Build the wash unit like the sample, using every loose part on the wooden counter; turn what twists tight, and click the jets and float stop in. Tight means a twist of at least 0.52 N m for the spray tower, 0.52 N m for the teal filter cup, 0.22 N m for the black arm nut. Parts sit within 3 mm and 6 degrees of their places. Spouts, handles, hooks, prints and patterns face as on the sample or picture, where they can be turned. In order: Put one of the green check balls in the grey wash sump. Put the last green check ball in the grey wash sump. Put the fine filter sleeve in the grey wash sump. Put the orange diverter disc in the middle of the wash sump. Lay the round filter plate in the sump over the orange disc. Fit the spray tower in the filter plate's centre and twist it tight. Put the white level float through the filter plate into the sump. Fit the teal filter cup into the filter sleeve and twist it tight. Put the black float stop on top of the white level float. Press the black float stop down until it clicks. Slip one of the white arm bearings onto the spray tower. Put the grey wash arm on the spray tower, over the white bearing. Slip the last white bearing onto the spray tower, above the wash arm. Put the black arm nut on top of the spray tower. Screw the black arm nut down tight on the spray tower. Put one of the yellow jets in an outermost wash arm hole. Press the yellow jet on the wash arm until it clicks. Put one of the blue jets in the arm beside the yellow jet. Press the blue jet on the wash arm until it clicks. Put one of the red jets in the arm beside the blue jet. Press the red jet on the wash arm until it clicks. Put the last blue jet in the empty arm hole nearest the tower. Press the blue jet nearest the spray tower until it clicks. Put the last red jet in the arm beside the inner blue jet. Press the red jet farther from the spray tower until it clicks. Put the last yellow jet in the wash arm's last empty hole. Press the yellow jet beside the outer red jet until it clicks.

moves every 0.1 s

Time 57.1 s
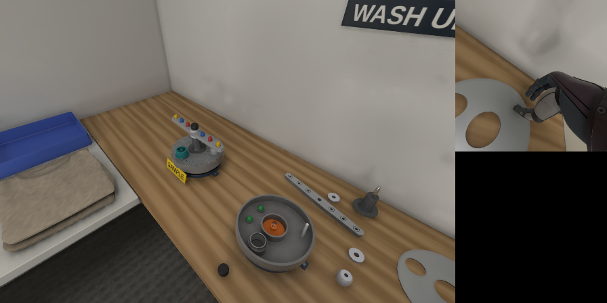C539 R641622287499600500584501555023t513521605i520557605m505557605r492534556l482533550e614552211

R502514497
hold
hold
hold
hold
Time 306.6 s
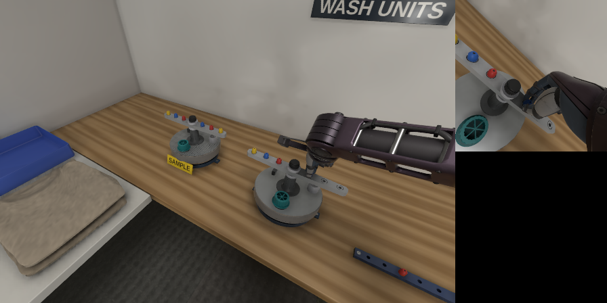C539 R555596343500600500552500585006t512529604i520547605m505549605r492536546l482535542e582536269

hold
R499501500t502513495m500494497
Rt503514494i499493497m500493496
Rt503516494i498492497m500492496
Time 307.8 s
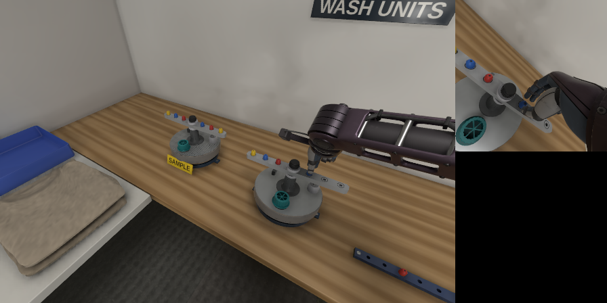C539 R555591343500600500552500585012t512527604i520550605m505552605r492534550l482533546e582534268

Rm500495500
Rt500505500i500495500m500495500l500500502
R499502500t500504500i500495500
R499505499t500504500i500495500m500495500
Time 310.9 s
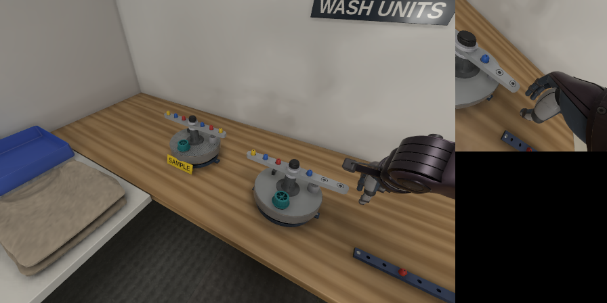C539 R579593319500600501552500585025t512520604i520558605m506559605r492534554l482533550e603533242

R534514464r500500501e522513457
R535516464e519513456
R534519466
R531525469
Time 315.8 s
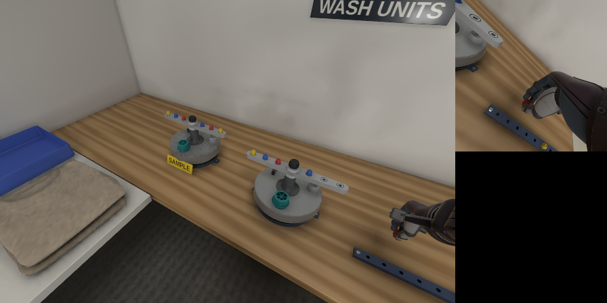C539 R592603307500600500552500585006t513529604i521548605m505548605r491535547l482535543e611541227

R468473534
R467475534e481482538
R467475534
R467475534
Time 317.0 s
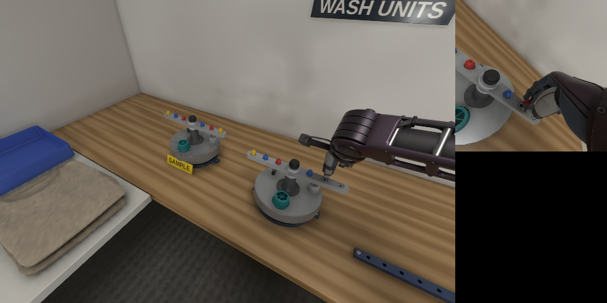C539 R563592338500600500552500585006t512529604i520547605m505548605r491536547l482535542e588533262

Rt501512496i498494498m500493497
hold
hold
hold
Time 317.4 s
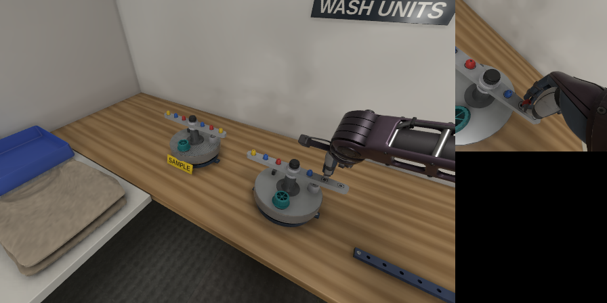C539 R563592338500600500552500585006t513529604i520548605m505548605r491536547l482535542e588534262

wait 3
R499500500
R500501500
R500503500
R499504500
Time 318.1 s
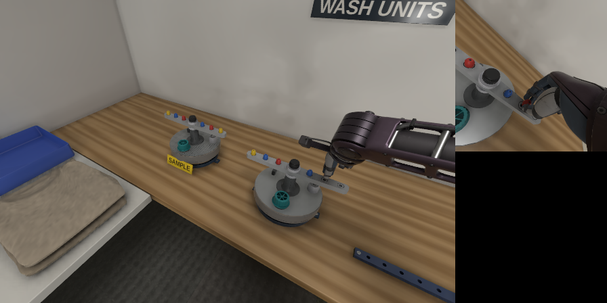C539 R564593338500600500552500585006t513529604i520548605m505548605r491536547l482535542e588534262

R499505500
R499506500
R499506500
R498506500
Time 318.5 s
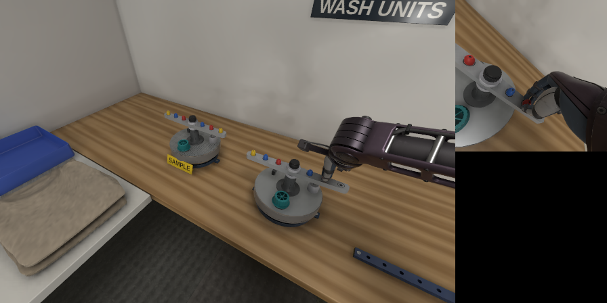C539 R564595338500600500552500585006t513529604i520548605m505548605r491536547l482535542e588536262

R498505499
R499504499
hold
Rt500512496
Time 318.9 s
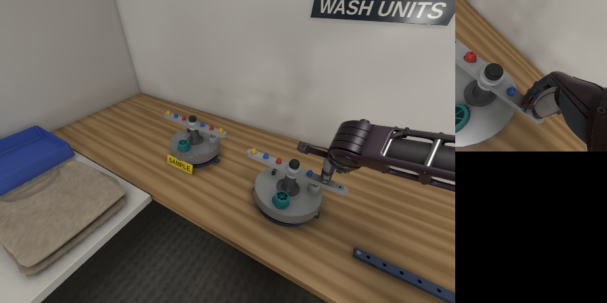C539 R564596338500600500552500585006t513529604i520548605m505548605r491536547l482535542e589536263

Rt500514495i499492497m500492496
Rt501516494m499491495
Rt500512496i499494498m499493497
Rt500504499i499499499m500498499
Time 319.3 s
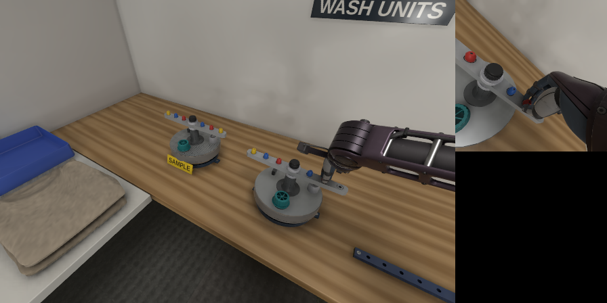C539 R564596338500600500552500585006t512529604i520547605m505548605r491536547l482535542e589536263

Rt500498500i499502500m501502500
Rt500496500i500504500m501504500
R499498500t500495500i500505500m500505500
R498487500
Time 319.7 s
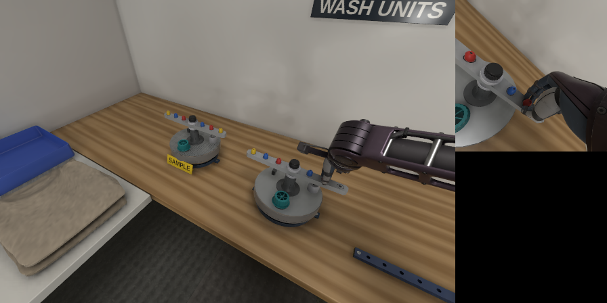C539 R564596338500600500552500585014t512525604i520552605m506552605r491536547l482535542e589536263

R498478500t500506500i500496500m500496500r500497509l501498508
R497483499t500506500i500496500m500495500
R497493499t500506500r500498507
Rt500505500i500496500m500495500
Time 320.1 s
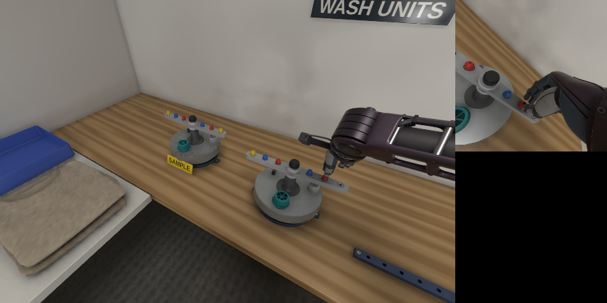C539 R563591338500600500552500585006t512530605i520548605m505548605r492533555l482533550e588534262

R498500499t500505500i500496500m500495500
R498504499t500505500i500496500m500495500e499498500
R499507499t500505500i500495500m500496500
R499509500t501504498i500498499m500498499l500500499
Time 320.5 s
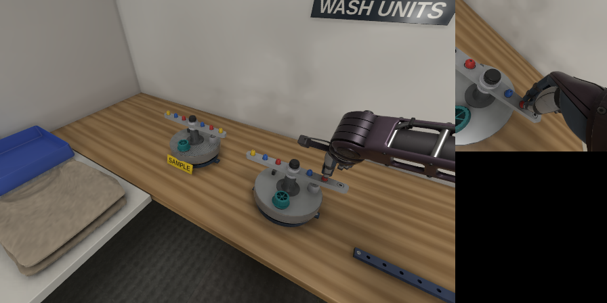C539 R563593338500600500552500585000t512534605i520544606m506543606r492534555l482533550e588533262

R499510500t501511496i499495498m499495497r500501498l500500498
R498511500t501510496m499495498r500500497
R498513499t501509497l500500498
R498516499t502515494i498494498m500494498r500500498l500500498
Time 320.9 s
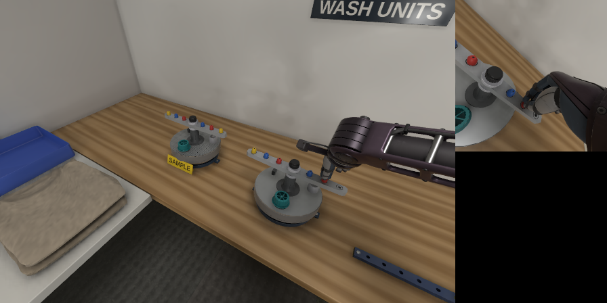C539 R563595339500600501552499585000t513536604i520542604m505539603r492534553l482533548e588535263

R499517500t502518492i498492497m500494498r500500498
R499517501r500500498l501500498
R500516501t500513495i498493497m499498500r500500498
Rt499509497i498496498m501504503r500500498l500500498
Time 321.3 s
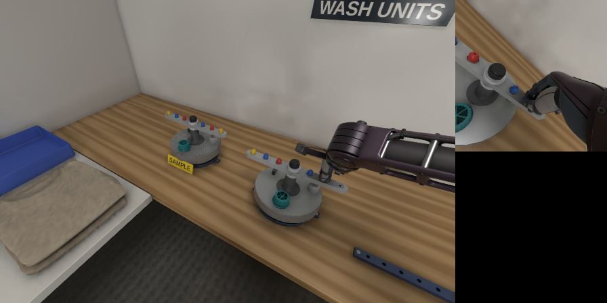C539 R563597338500600501552499585000t513538603i520542605m504530598r492534551l483533546e589536264

Rt500510496i498495498r500501498
Rt501510496m501506504l500501499
Rt501512496i498494498m501505504l500501499
Rt501513495i498493497m501504503r500501499
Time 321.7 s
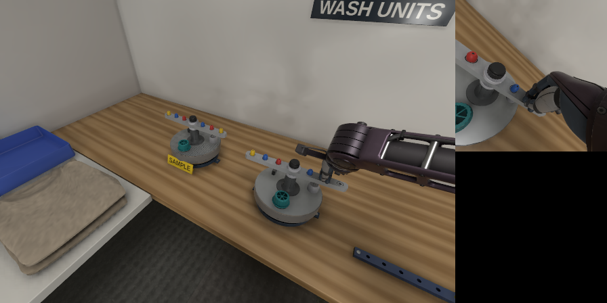C539 R563597338500600501552499585000t513539604i520542605m504531599r492535549l482534544e589537264

Rt501513494l500501499
Rt501509496i498495498m501506503
R499510501t502515493i497492497m500502502
R499513501r500501499
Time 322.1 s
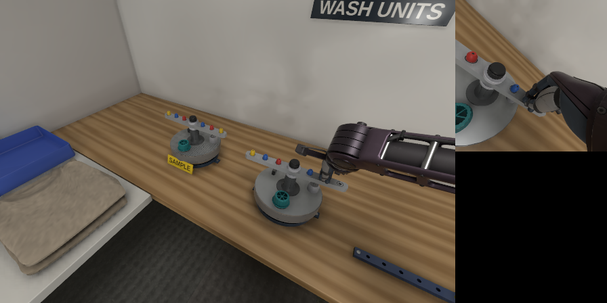C539 R563597339500600502552499585000t512540603i520542605m504531599r492535548l482535544e589537264

R500515501
Rl500500499
Ri498493497
hold
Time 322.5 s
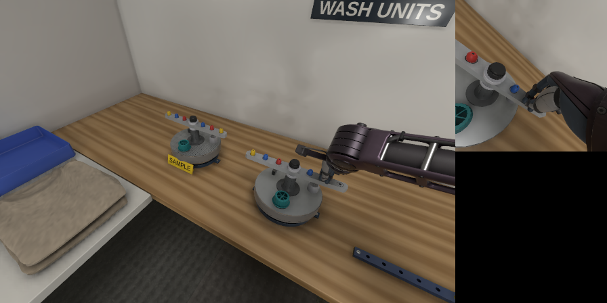C539 R563597339500600502552498585000t512540603i520541605m505531600r492536547l482535543e589537264

R500514501
hold
hold
R500518501
R500520501
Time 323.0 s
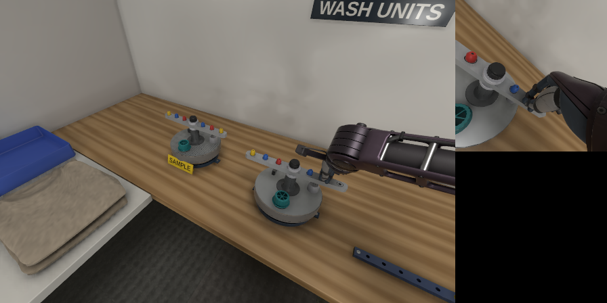C539 R563597339500600503552498585000t512540603i520540605m505531600r492536547l482535543e589537264

R500521501
R500521501
hold
hold
hold
hold
R500522500
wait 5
R500516500
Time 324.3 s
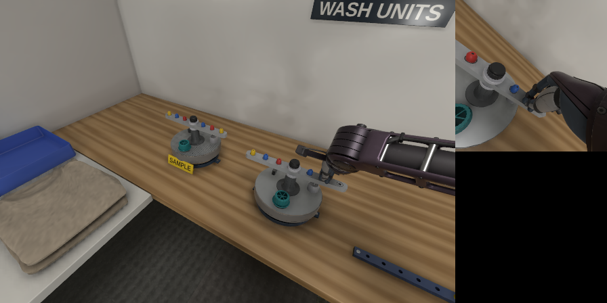C539 R564597340500600503552497585000t512540603i520540605m505531600r492536547l482535543e590538265

R500510500
R500504500
R500499500m500502501
R500494500e498492499
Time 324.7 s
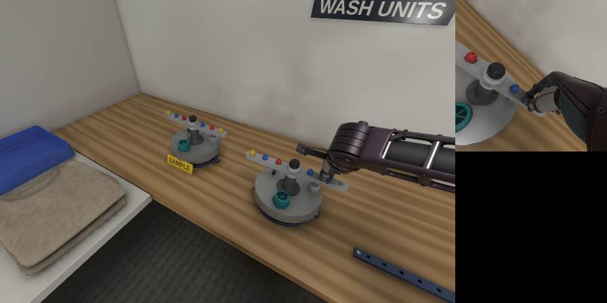C539 R563597338500600501552499585000t512541603i520542605m504532600r492536547l482535543e589537263

R499490500
R498491500t501506497i498495498m500504502
Rt500505498i498495498m501505503r500500501l501500501
R499499500t501506498r500499501
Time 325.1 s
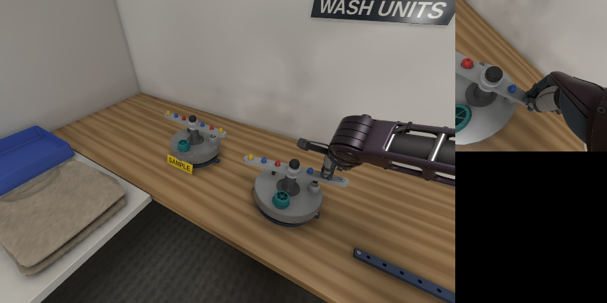C539 R563594338500600500552500585000t513542603i521543606m504533600r492536548l482535543e588534262

Rt501509496i497492497m500502502
Rt501507497i498493497m500503502
Rt500505498i498494498m500504502l500499501
Rt500501499i499495498m501506503r499501499l500500499
Rt499497500i499498499m500507504r499500501l500500501
Ri499497499r500500502l500499502
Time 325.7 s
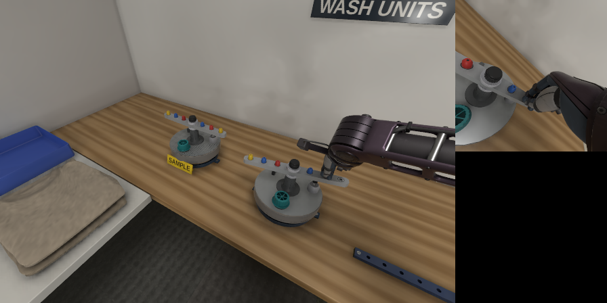C539 R563594338500600500552500585000t513541603i521544606m504534601r491536548l482535544e588534262

Rt499499500m500506504r500499503
hold
Ri499497499
R499499499
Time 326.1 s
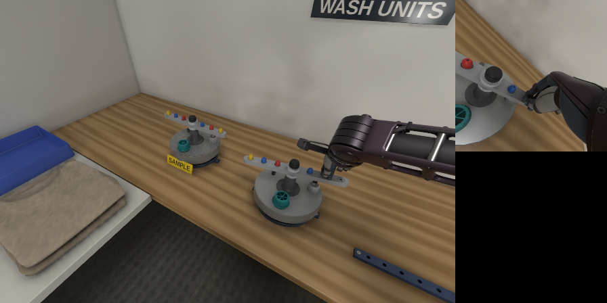C539 R563594338500600500552500585000t514541603i521544606m504534601r491535551l482533546e588534262

R499494499500497500500t498495500i500501500m500510504r500500501l501500501
R499489500500494500500t498488501i500507501m500516505r500500502l501500503
R499490500500489500500t498483501i501512501m500518505r500501503
R499494500500484500500t498484502m500517504r500500502l500500503
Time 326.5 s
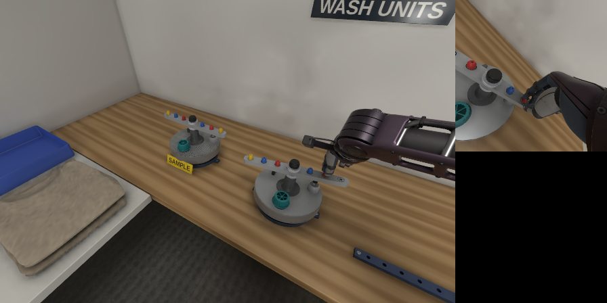C539 R563591338500600500542500591008t512529603i522552607m504549605r492535553l482533549e590533261

R499498501500481500500i500506499m500509501r500500502
R500498502500480500500i499501499
R500499503500481500500
R501499503500481500500r500499501
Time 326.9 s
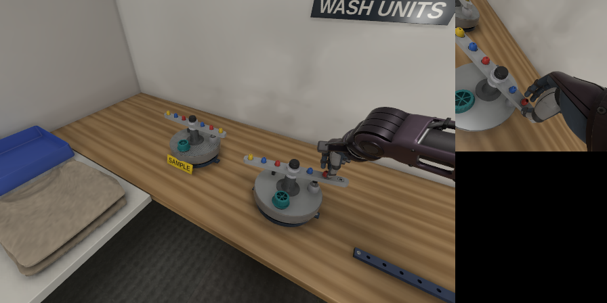C539 R564590339500600500516500599019t512523604i521555606m504555606r492535555l482533550e593536258

R501500503501481500500m501500500e506505495
R501500503501480500500t501501500i499499499
R501500503500480500500
R500499503500480500500
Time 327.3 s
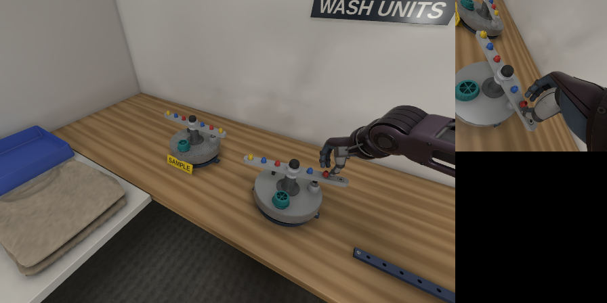C539 R564590340500600500489500599018t512524604i520554605m505555606r492534556l482533550e595539256

R500499503500480500500
R500500503500482499500
R500500502500488499500
hold
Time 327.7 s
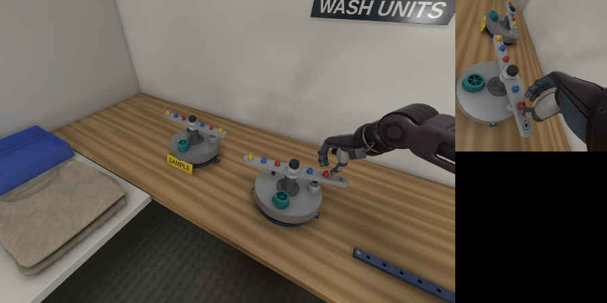C539 R565590341500600500468500595018t513524604i520554605m505555606r492534556l482533550e596543257

hold
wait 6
R498500499
hold
hold
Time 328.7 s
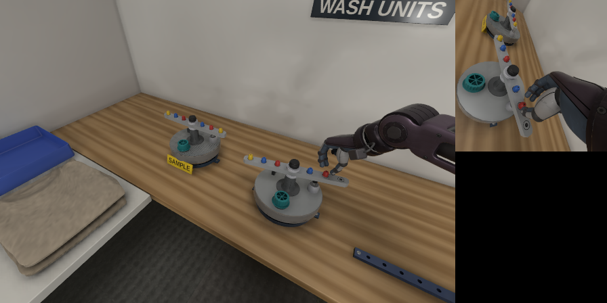C539 R565590341500600500468500595018t513524604i520554605m505555606r492534556l482533550e596543257

hold
R498500499t500504500i500496500m500494499
R498501499
Rm500494499
Rt500504500i500496500m500495500
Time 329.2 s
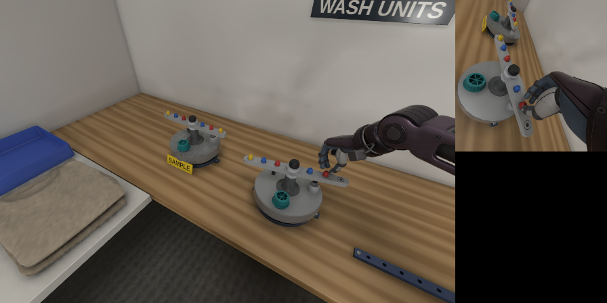C539 R565591341500600500468500595010t513527604i520551605m505549605r492534556l482533550e596543257

R498503500i500496500m500496500
R498507499t500504500i500496500m500496500
R498510499t500504500i500496500m500495500
R499510500t500504500i500496500
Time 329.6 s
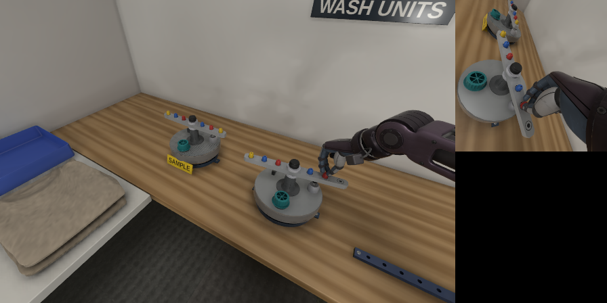C539 R565593341500600500468500595001t513531604i520546605m505544605r492534556l482533550e596545257

R499510500t500504500i500495500
R499513499t500504500
R500516499t500503499i499499499m500501501
R500518499t501510496i499496498m500499500r500500498l500500499e500504501
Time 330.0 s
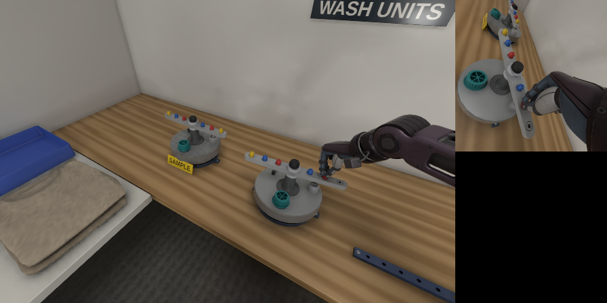C539 R565595342500600501468499595000t513533604i520542605m505538602r492534555l482533550e597546258

R500517501t502517493i498493497m500496499l500500498
Rt501513495i499495498m500499501r500500497
R500514502t499507498i499498499m501504504l501500498
Ri499497499r500500498l501500498
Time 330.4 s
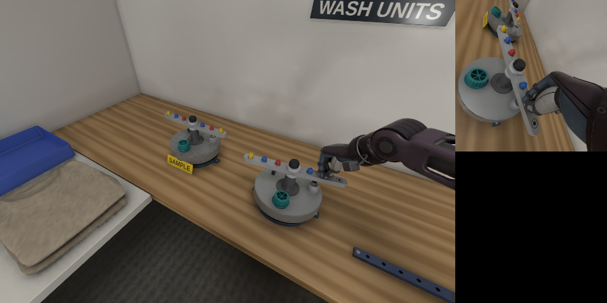C539 R565597342500600501468499595000t514536603i520543605m504529596r492534553l482533548e596546258

Rt499507498i499496499r500501498
Rt500508497
Rt500509497i498494498m501508507r500501498l500501499
Rt500511496m501508506l500501499
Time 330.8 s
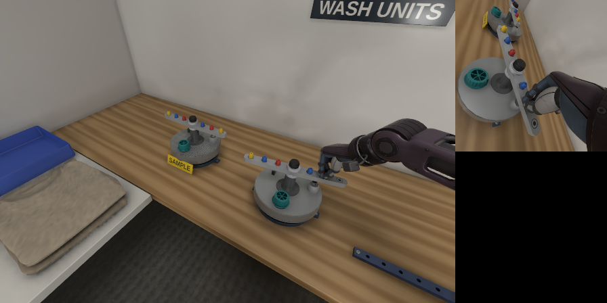C539 R565597342500600501468499595000t514536604i520543605m504529597r492535551l482534546e597546258

hold
R500511501t500513495i498493497m501507506r500501498l500500498
R500515501t500514494i498492496m501506505
R500516501t501515493i498491496l500500498
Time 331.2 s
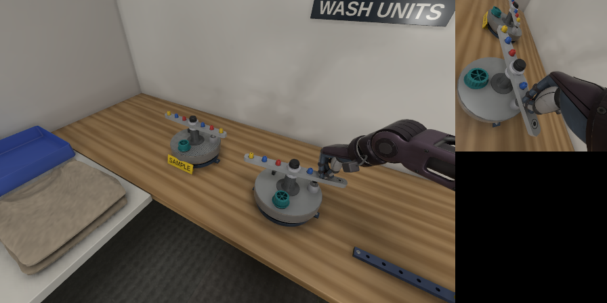C539 R565597342500600502468498595000t514537604i520542605m503527596r492536549l482534544e597546258

Rt501516493m501506505r500501498l500501499
R500515502i497492497
Rt501515493l500501499
hold
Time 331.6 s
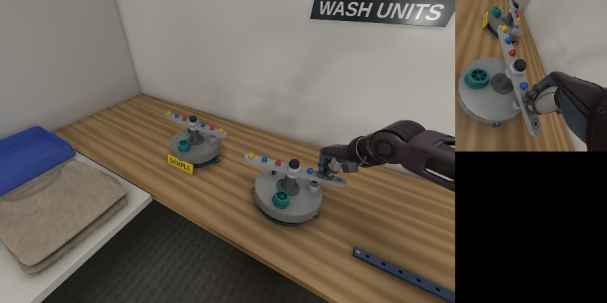C539 R565597342500600502468498595000t513537603i520541605m503527595r492536547l482535543e597546259

hold
R501518502
R501521502
R501522501
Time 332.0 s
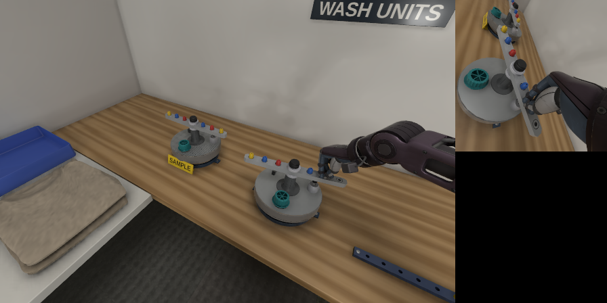C539 R565597343500600503468498595000t513537604i520541605m503526595r492536547l482535543e597547259

hold
hold
hold
hold
R502523501
R502524500
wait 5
R502519500
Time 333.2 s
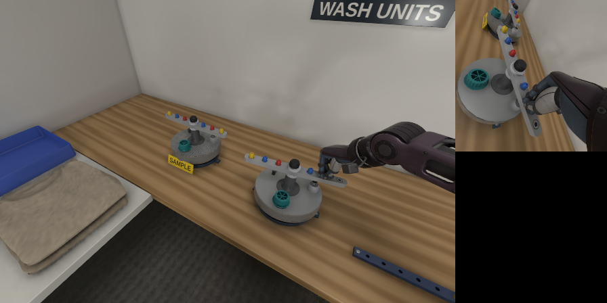C539 R565597343500600503468497595000t513537604i520541605m503526595r492536547l482535543e597547259

R502513500
R501507501
R501502501
R501497501
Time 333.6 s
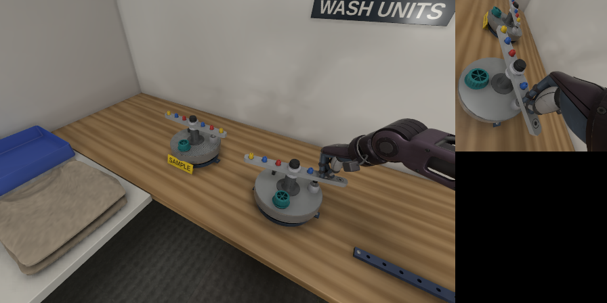C539 R565597341500600501468499595000t513538603i520542605m503528596r492536547l482535543e597546258

R500493500
R499493500
Rt501510496i498492497m501505503
Rt501511495i497491496m501504502
